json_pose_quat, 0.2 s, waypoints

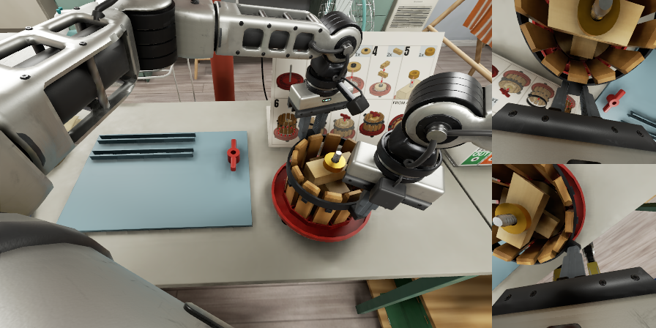R 372 -64 156, 0 0 -100, 0 -100 0, 0. L 524 74 141, 0 0 -100, -67 74 0, 23. Base. Head 26 52. Camera 107 33 524, 56 27 -78, 43 -90 0
{"right": {"position": [0.372, -0.064, 0.156], "rotation": [0.000, 1.000, -0.002, 0.002], "gripper": 0.000}, "left": {"position": [0.524, 0.074, 0.141], "rotation": [0.002, 0.361, -0.933, 0.000], "gripper": 0.023}, "base": [0.000, 0.000, 0.000], "head": [0.449, 0.901]}

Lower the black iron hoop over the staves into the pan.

{"right": {"position": [0.372, -0.064, 0.151], "rotation": [0.001, 1.000, -0.001, 0.003]}, "left": {"position": [0.524, 0.074, 0.140], "rotation": [0.002, 0.361, -0.933, -0.001], "gripper": 0.000}}
